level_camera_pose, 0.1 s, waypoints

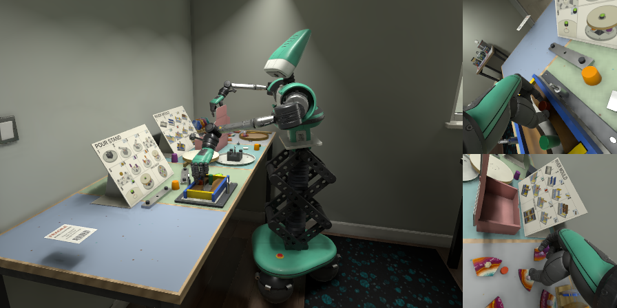R -101 373 2187, 0 100 -1, -77 -1 -64, 27, tips 16 18 124, 15 76 125, 6 44 74, -10 40 66, -22 39 60. L -133 489 1233, 4 100 -8, 48 5 88, 10, tips 16 -27 124, 16 -61 126, 6 -44 67, -10 -41 60, -22 -40 54. Base. Camera 546, 0 29 96, 100 0 0
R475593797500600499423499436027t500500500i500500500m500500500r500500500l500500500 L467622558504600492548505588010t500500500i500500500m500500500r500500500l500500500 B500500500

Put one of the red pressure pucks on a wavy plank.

Ri500499500l501501499 L467622558503600492548505588000t500495499i500505499l501500499
